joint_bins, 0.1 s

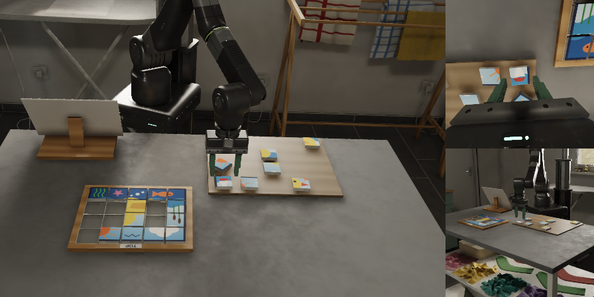R joints -52 49 70 0 61 28, 470 422 55, 0 0 -100, 41 -91 0, 55. Torso joints 456. Base. Camera 1543 732 862, -80 -24 -55, -32 94 6

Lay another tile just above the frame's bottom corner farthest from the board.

128 129 128 128 127 127 128 128 128 128 128
